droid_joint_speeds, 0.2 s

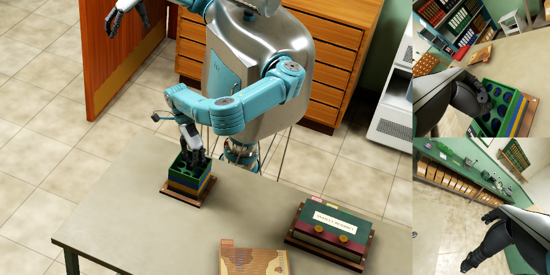R joints 122 14 -61 86 76 -115 66, 470 -51 516, 0 0 -100, 100 0 0, 96, tips 15 -12 123, 21 106 124, 4 106 125. L joints 106 23 -116 117 95 -103 -168, 361 189 129, -1 1 -100, 17 -99 -1, 25, tips 17 -27 124, 22 -67 125, 4 -68 125. Torso joints 309. Base. Camera 1111 1349 1530, -41 -60 -68, -86 50 9

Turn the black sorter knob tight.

[0.00, 0.00, 0.00, 0.00, 0.00, 0.00, 0.00, 0.00, 0.000, 0.000, 0.000, 0.000, 0.000, 0.000, 0.000, 0.000, 0.000, -0.01, -0.01, 0.00, -0.01, 0.00, -0.01, 0.02, 0.72, 0.007, 0.034, 0.005, 0.000, -0.023, 0.003, -0.001, -0.016, 0.002, 0.000, 0.000, 0.000, 0.00]
